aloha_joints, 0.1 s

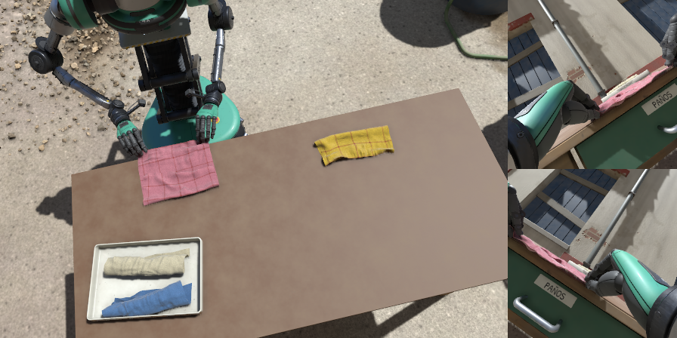R joints 11 49 -48 109 -94 -37 130, 501 -119 818, 82 29 -49, 46 16 87, 0, tips 14 40 125, 22 49 125, 4 51 126, -12 47 122, -28 49 109. L joints -11 11 -12 109 -24 10 31, 504 100 818, 81 -30 -50, -47 17 -87, 0, tips 15 -41 126, 21 -53 127, 3 -51 127, -12 -47 122, -27 -49 109. Torso joints 229. Base. Camera 1298 234 2154, -42 2 -91, 20 98 -7
[-0.185, 0.199, -0.212, 1.905, -0.414, 0.180, 0.536, 0.00, 0.015, -0.041, 0.126, 0.021, -0.053, 0.127, 0.003, -0.051, 0.127, -0.012, -0.047, 0.122, -0.027, -0.049, 0.109, 0.188, 0.848, -0.841, 1.911, -1.648, -0.644, 2.277, 0.00, 0.014, 0.040, 0.125, 0.022, 0.049, 0.125, 0.004, 0.051, 0.126, -0.012, 0.047, 0.122, -0.028, 0.049, 0.109, 0.229, 0.000, 0.000, 0.000]

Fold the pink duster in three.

[-0.131, 0.317, -0.273, 1.994, -0.377, -0.030, 0.600, 0.00, 0.017, -0.060, 0.120, 0.020, -0.040, 0.122, 0.004, -0.045, 0.123, -0.012, -0.047, 0.122, -0.027, -0.049, 0.109, 0.184, 0.868, -0.767, 2.003, -1.356, -0.543, 2.017, 0.00, 0.016, 0.057, 0.119, 0.020, 0.040, 0.122, 0.005, 0.047, 0.124, -0.012, 0.047, 0.122, -0.028, 0.049, 0.109, 0.229, 0.000, 0.000, 0.000]
